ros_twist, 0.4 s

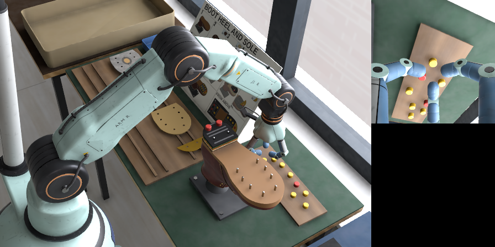R 558 -44 849, 1 1 -100, 99 -17 1, 25, tips 0 -21 132, 18 11 132, -18 10 132. Base. Camera -129 -738 1947, 35 60 -72, 86 -50 1

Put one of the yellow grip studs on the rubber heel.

twist: {linear: {x: 0.001, y: 0.001, z: -0.029}, angular: {x: 0.00, y: 0.00, z: 0.01}}
gripper: {position: 0.025}
thumb: {thumb_x: 0.000, thumb_y: 0.000, thumb_z: 0.000}
index: {index_x: 0.000, index_y: 0.000, index_z: 0.000}
middle: {middle_x: 0.000, middle_y: 0.000, middle_z: 0.000}
cmd_vel: {linear: {x: 0.000, y: 0.000}, angular: {z: 0.000}}
